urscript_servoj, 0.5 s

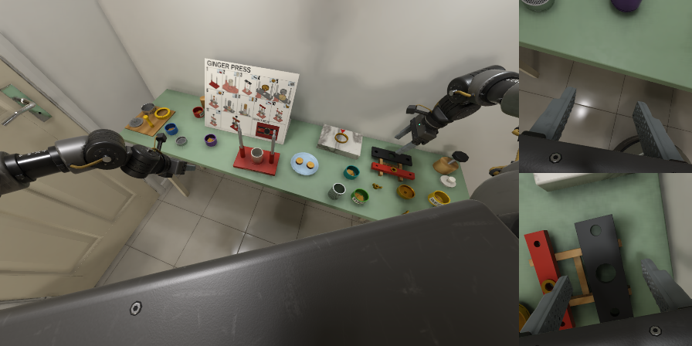R joints 98 66 -134 53 -55 34 -153, 465 -695 91, 11 17 -98, 84 -53 1, 78. L joints 78 42 -101 111 -45 -32 -65, 557 195 77, 46 -27 -85, -50 -87 0, 65. Torso joints 768. Base. Camera 117 -15 649, 51 -11 -85, -21 -98 0
servoj([1.7048, 1.1499, -2.3323, 0.9193, -0.9592, 0.6019, -2.6681]) # right
rq_move(74) # right
servoj([1.3621, 0.7414, -1.7683, 1.9304, -0.7824, -0.5553, -1.1358]) # left
rq_move(104) # left
set_torso([0.768])
set_base([0.000, 0.000, 0.0000])

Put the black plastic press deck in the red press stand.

servoj([1.6261, 1.1396, -2.3095, 0.9105, -0.8974, 0.6004, -2.6412]) # right
servoj([1.3624, 0.7402, -1.7682, 1.9294, -0.7832, -0.5547, -1.1351]) # left
